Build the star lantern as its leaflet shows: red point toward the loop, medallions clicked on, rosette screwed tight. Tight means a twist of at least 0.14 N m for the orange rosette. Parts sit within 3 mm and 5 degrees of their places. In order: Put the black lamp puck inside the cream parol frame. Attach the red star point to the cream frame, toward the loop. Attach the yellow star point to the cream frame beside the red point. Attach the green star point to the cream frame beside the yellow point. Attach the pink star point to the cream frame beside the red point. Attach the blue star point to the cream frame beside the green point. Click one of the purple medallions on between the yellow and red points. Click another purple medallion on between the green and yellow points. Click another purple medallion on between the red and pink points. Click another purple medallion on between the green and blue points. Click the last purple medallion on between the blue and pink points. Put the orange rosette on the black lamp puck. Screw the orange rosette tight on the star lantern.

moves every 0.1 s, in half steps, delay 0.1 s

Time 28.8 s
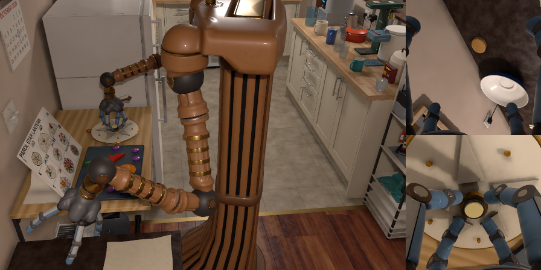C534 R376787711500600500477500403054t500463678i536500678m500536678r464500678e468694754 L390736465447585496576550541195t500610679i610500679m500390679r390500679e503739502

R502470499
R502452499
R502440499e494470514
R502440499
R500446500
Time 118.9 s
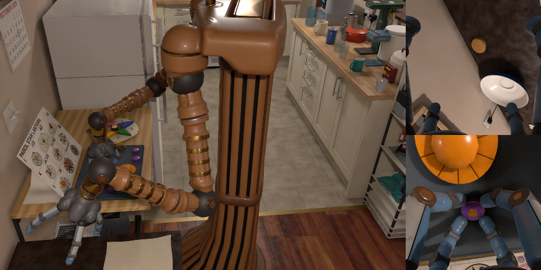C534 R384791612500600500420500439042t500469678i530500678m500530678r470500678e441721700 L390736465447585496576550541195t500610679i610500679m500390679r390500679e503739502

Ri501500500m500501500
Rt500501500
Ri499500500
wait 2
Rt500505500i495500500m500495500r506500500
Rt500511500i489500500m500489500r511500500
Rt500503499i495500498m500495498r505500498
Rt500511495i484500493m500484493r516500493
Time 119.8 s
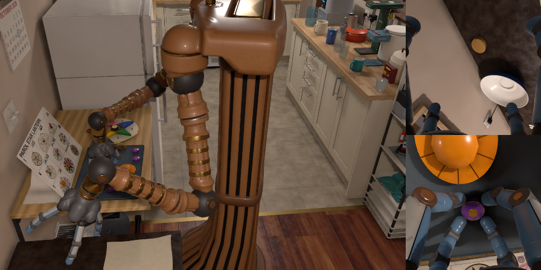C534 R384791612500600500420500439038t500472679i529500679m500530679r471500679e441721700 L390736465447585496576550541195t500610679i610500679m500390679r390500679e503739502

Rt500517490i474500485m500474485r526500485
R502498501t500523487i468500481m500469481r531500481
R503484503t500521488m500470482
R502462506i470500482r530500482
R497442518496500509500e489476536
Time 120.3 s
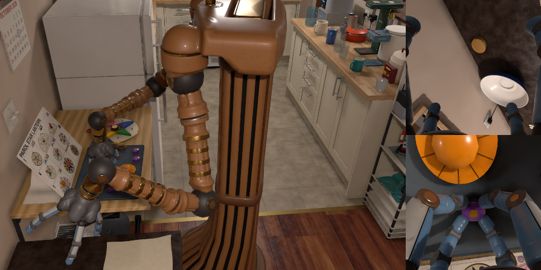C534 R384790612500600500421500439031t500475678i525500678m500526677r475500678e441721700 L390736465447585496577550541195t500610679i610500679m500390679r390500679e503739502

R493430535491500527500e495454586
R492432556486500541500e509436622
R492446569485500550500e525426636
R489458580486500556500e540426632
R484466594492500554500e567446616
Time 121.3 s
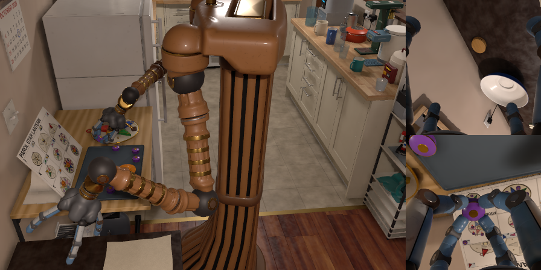C534 R372766653440579494439449440031t500475678i525500678m500526677r475500678e462698749 L390736465447585496576550541195t500610679i610500679m500390679r390500679e503739502

R458508626516506491500e502440537
R460514619513504480500e483436528
R464516595507502465500e474460509
R468516573502502454500e466488489
R474520555498502447500e457512470
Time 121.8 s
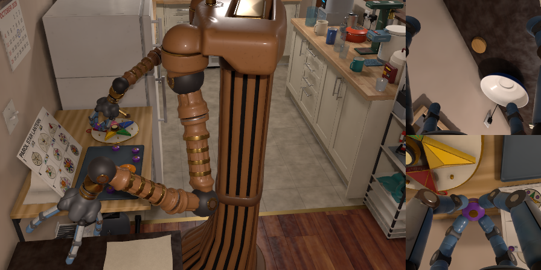C534 R361770687455589506429469437031t500475678i525500678m500526677r475500678e460683756 L390736465447585496576550541195t500610679i610500679m500390679r390500679e503739502

R477526544492500442500e440518456
R484530531492498446500e429506453
R488530518493500460500e439498459
R496526509496500478500e459500470
R501512504500500492500
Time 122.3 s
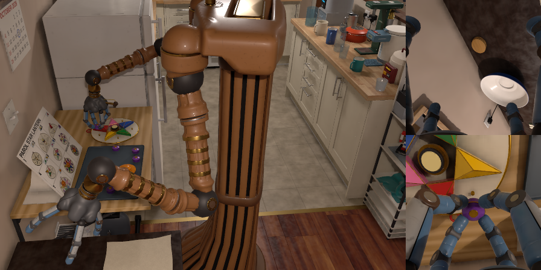C534 R357778696498600500422498438031t500475678i525500678m500526677r475500678e446685747 L389736465447585496577550541195t500610679i610500679m500390679r390500679e503739502

hold
hold
hold
R502514501
R502526501
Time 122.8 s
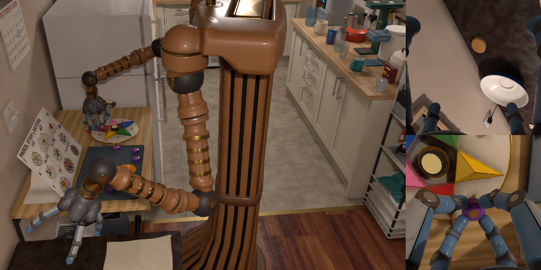C534 R357780696500600500422500437031t500475678i525500678m500526677r475500678e446686746 L390736465447585496576550541195t500610679i610500679m500390679r390500679e503739502

R502530499
R502528499
R504524499
R502516501
R502512501m498470482
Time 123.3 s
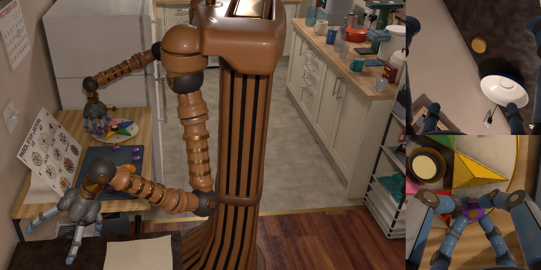C534 R357787696500600500422500437031t500475678i525500678m500526677r475500678e446689744 L390736465447585496577550541195t500610679i610500679m500390679r390500679e503739502

R502512499
R502512499
R502510501
R502508501
R502508501
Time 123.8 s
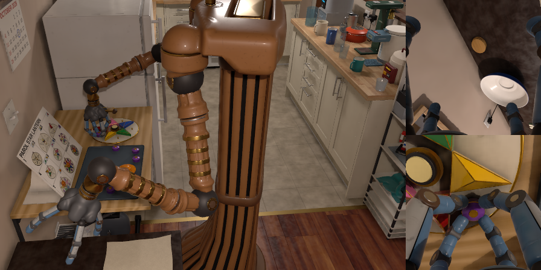C534 R357790696500600500422500437031t500475678i525500677m500526677r474500678e446691743 L390736465447585496576550541195t500610679i610500679m500390679r390500679e503739502

R502508501
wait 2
R502506501t500511494i485500492m499484492r516500492
R502502501t500501500i499500500m500499500r501500500
Rt500499500i501500500m500501500r499500500
R503500503t500498500i501500500m500501500r499500500
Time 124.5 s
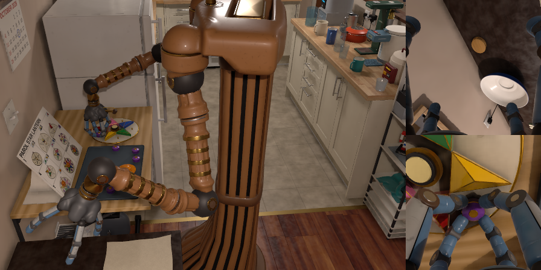C534 R357790696500600500422500437035t500473678i527500678m500528678r472500678e446691743 L390736465447585496577550541195t500610679i610500679m500390679r390500679e503739502

Rt500498499i502500499m500502499r498500499
R502494501t500498500i502500500m500502500r498500500
R504474499t500497500i503500500m500504500r496500500e493484506
R506450492499500502500i503500500r497500500e498476515
R515436471502504516500t500497500i503500500r497500500
R526434449505508534500t500497501i503500501r498500501
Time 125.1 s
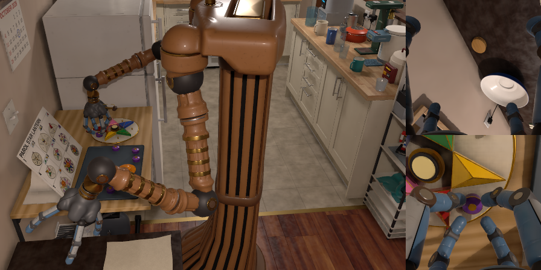C534 R358782694495600501421496438043t500470678i531500678m500532678r469500678e448687747 L390736465447585496577550541195t500610679i610500679m500390679r390500679e503739502

R537444430503508549500t500497501i503500501m500501501r498500501
R543454414499508558500m500501501e572534522
R547464400495508557500e566548505
R549472389489506551500m500501500r499500500e564570485
R547478383483506538500e553580467
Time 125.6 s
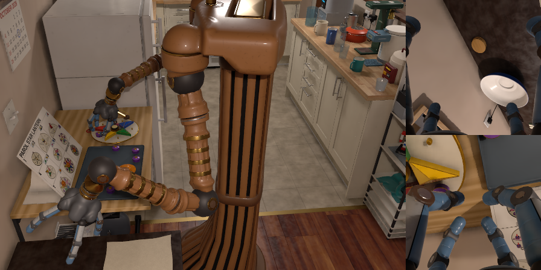C534 R366770673453588503426462444047t500467679i533500679m500533679r467500679e463694752 L390736465447585496576550541195t500610679i610500679m500390679r390500679e503739502

R546482380478504525500e535576455
R545486376476504511500e515568448
R545490376477502500500
R545494378478502496500
R545500378478502494500
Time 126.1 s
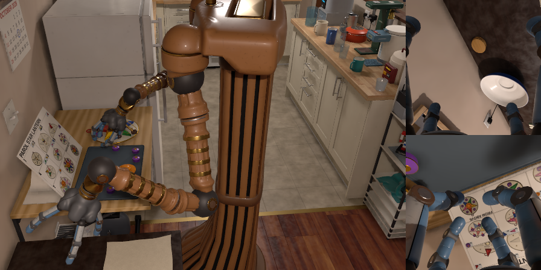C534 R378766636442580487430442458048t500467679i533500679m500534679r466500679e470717736 L390736465447585496577550541195t500610679i610500679m500390679r390500679e503739502

R545504378478502494500
R544506380479502491500e482542428
R542510381485504481500e463536417
R539514384490504472500e459540395
R529516407498504469500e463536394
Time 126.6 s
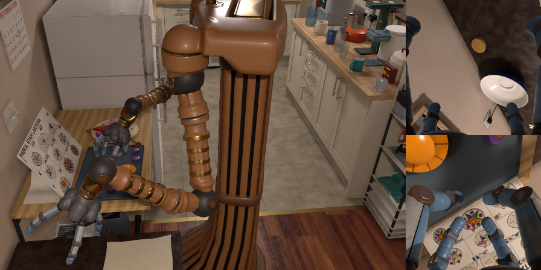C534 R390768602454585476420448470048t500467679i533500679m500534679r466500679e464730712 L390736465447585496576550541195t500610679i610500679m500390679r390500679e503739502

R520514436504504470500e463522409
R515512450509504471500e459510418
R515512455509504473500e452498424
R514516459512504474500e431478438
R509518466515506473500e412458450
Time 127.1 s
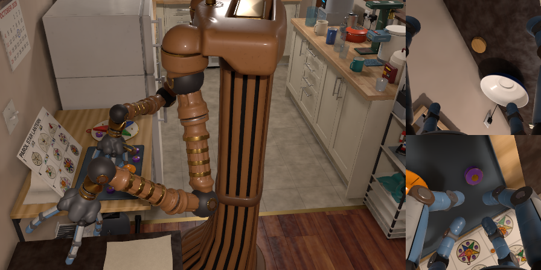C534 R394773588476596483408472471048t500467679i533500679m500534679r466500679e454732693 L390736465447585496576550541195t500610679i610500679m500390679r390500679e503739502

R506520469517506472500e407448449
R505522472516504475500e426452448
R503528481513504478500e456472452
R504526491508506485500e480488464
R504514499
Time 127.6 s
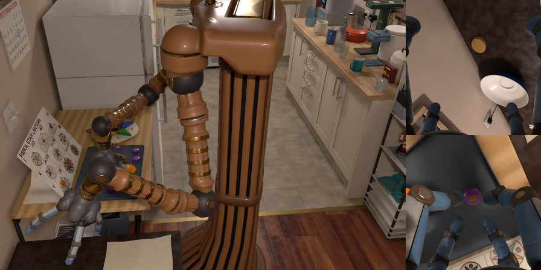C534 R396781581500600500403500474048t500467679i533500679m500534679r466500679e434721678 L390736464447585496577550541195t500610679i610500679m500390679r390500679e503739502

R502500501500500500500
R503498503
hold
hold
hold
R501500502
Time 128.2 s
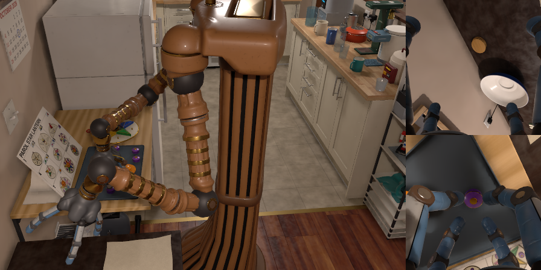C534 R396781581500600500403500474048t500467679i533500679m500534679r466500679e434721677 L390736465447585496577550541195t500610679i610500679m500390679r390500679e503739502

R501500502
hold
hold
R502508501
R502520501
R502528501
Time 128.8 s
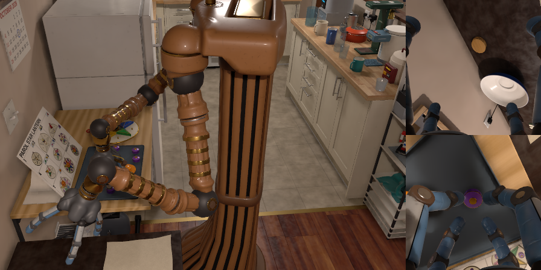C534 R396782581500600500403500474048t500467679i533500679m500534679r466500679e434722677 L390736465447585496576550541195t500610679i610500679m500390679r390500679e503739502

R502530501
R502530501
R502524501
R502514501
R503506503
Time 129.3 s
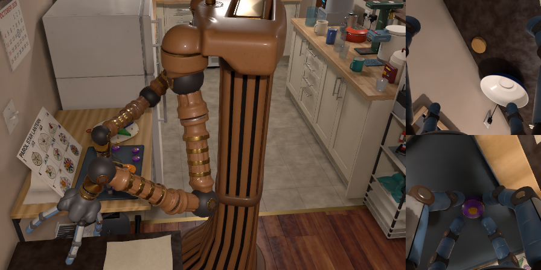C534 R396790580500600500403500474048t500467679i533500679m500534679r466500679e436724677 L390736465447585496577550541195t500610679i610500679m500390679r390500679e503739502

hold
R501500502
hold
R502498501
hold
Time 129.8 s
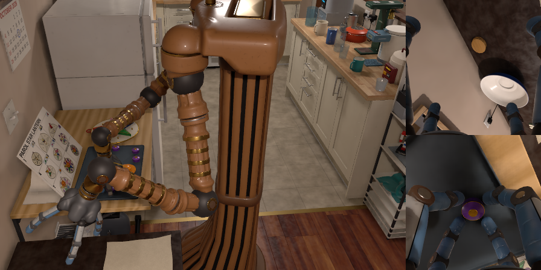C534 R396791581500600500403500474048t500467679i533500679m500534679r466500679e437724677 L390736465447585496576550541195t500610679i610500679m500390679r390500679e503739502

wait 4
Rt500505500i495500500m500495500r505500500
Rt500511500i489500500m500489500r511500500
Rt500511500i489500500m500488500r511500500
Rt500505497i492500496m500491496r509500496
R502498501t500512492i482500489m500481489r518500489
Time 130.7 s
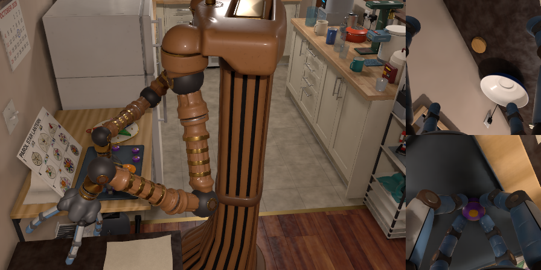C534 R396791581500600500403500474034t500474680i526500680m500527680r473500680e437724677 L390736465447585496576550541195t500610679i610500679m500390679r390500679e503739502

Rt500519488i472500482m500471481r529500482
R503486503t500521489i471500483m500470482r530500482
R504462507t500520489i471500483e487488506
R501446518496500507500e504502524
R500440537488498518500m499471482e535520553
